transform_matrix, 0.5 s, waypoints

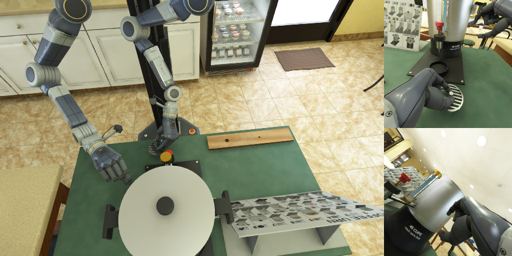R 569 -82 186, 68 41 -61, 40 49 77, 27, tips 15 18 124, 15 76 125, 6 43 74, -10 40 66, -22 39 60. L 360 -7 47, 28 -61 -74, -90 -43 1, 2, tips 15 -34 125, 16 -57 126, 7 -44 68, -10 -41 60, -21 -40 55. Base. Camera 830 113 807, -59 4 -81, 10 100 -2
right matrix: -0.617 0.395 0.680 0.569 0.767 0.494 0.408 -0.082 -0.175 0.774 -0.608 0.186; gripper: 0.027; thumb: 0.015 0.018 0.124; index: 0.015 0.076 0.125; middle: 0.006 0.043 0.074; ring: -0.010 0.040 0.066; little: -0.022 0.039 0.060
left matrix: 0.320 -0.905 0.281 0.360 -0.670 -0.426 -0.608 -0.007 0.670 0.006 -0.743 0.047; gripper: 0.002; thumb: 0.015 -0.034 0.125; index: 0.016 -0.057 0.126; middle: 0.007 -0.044 0.068; ring: -0.010 -0.041 0.060; little: -0.021 -0.040 0.055
base: 0.000 0.000 0.000

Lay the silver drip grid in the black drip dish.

right matrix: -0.617 0.396 0.680 0.569 0.767 0.495 0.408 -0.082 -0.176 0.773 -0.609 0.186; thumb: 0.015 0.017 0.124; middle: 0.006 0.043 0.073; little: -0.022 0.040 0.059
left matrix: 0.415 -0.830 0.373 0.418 -0.617 -0.558 -0.555 0.046 0.669 0.000 -0.744 0.083; gripper: 0.000; thumb: 0.015 -0.040 0.123; index: 0.017 -0.051 0.124
